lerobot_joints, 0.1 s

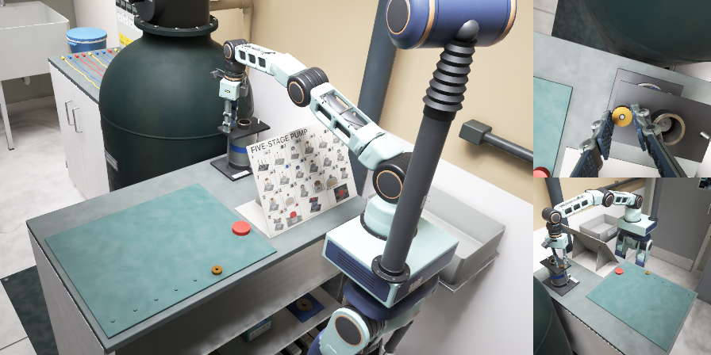R joints -2 67 -12 30 11 80 -35, 743 -9 199, 6 0 -100, 51 -86 3, 30. Torso joints 447. Base. Camera -464 911 974, 61 -57 -55, -64 -76 8
{"j1.pos": -2.3, "j2.pos": 66.8, "j3.pos": -11.9, "j4.pos": 29.9, "j5.pos": 11.2, "j6.pos": 80.2, "j7.pos": -34.5, "grip.pos": 21, "t1.pos": 446.6, "forward.pos": 0.0, "left.pos": 0.0, "turn_left.pos": 0.0}

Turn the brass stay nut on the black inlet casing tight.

{"j1.pos": -3.1, "j2.pos": 66.9, "j3.pos": -15.0, "j4.pos": 30.2, "j5.pos": 14.1, "j6.pos": 80.0, "j7.pos": -7.7, "grip.pos": 17, "t1.pos": 446.5, "forward.pos": -0.1, "left.pos": 0.2, "turn_left.pos": 0.0}
